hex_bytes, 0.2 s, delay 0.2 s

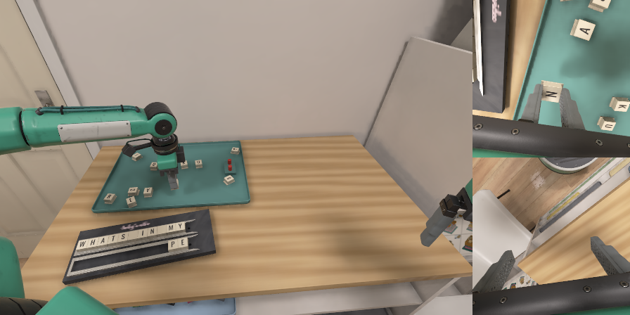R 361 325 186, 0 100 0, -91 0 42, 110. L -190 480 506, -1 100 1, -24 -2 97, 25. Base. Head 25 38. Camera 555, 0 61 79, 100 0 0

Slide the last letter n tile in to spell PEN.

7FF7FC80180080080000071456A808800800800FFF800800800800800
